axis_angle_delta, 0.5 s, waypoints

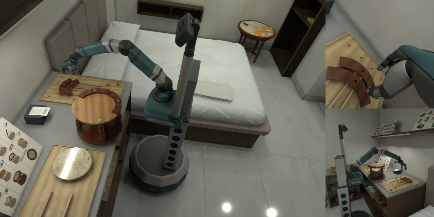R 780 -37 955, 3 -15 -99, 99 14 0, 28, tips 15 17 124, 15 77 125, 6 44 75. Base. Camera -72 1194 2048, 7 -70 -71, -97 -20 11

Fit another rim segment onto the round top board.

position: 2.4 -2.2 -1.7; rotation: -0.35 0.01 -0.94 1.0; gripper: 2.9; thumb: 0.0 -0.1 0.0; index: 0.0 0.1 0.0; middle: 0.0 0.0 0.0
base: 0.0 0.0 0.0
